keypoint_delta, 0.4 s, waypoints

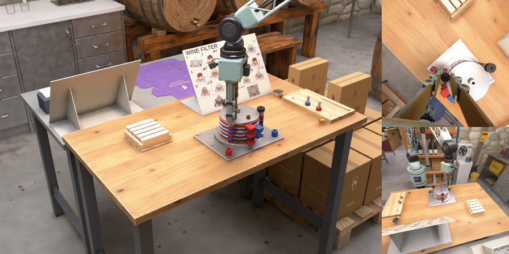R 136 774 1480, 0 100 0, 27 0 96, 30. Camera 899, -1 48 88, 100 2 0

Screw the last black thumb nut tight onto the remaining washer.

R500498499495500486503500515
